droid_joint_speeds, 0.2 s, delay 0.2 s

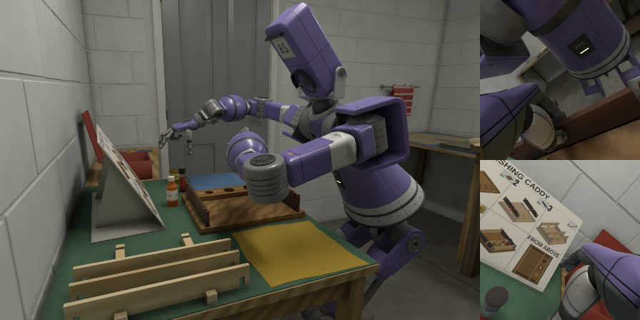R joints 150 77 -114 115 58 -46 47, 580 -319 157, 31 0 -95, 95 9 31, 96, tips 15 -12 123, 24 105 124, 6 106 125, -10 40 66. L joints 108 20 -84 120 118 -70 -65, 234 -68 63, -14 -14 -98, 91 38 -19, 2, tips 13 -40 123, 24 -56 125, 11 -59 126, -9 -34 67. Torso joints 334. Base. Camera 559 883 395, -19 -95 -23, -98 20 1

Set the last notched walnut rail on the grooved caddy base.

[0.00, 0.00, 0.00, 0.00, 0.00, 0.00, 0.00, 0.00, 0.000, 0.000, 0.000, 0.000, 0.000, 0.000, 0.000, 0.000, 0.000, 0.000, 0.000, 0.000, -0.04, 0.00, -0.03, -0.02, -0.04, 0.01, -0.03, 1.00, 0.000, 0.000, 0.000, 0.000, 0.000, 0.000, 0.000, 0.000, 0.000, 0.000, 0.000, 0.000, 0.000, 0.000, 0.000, 0.00]
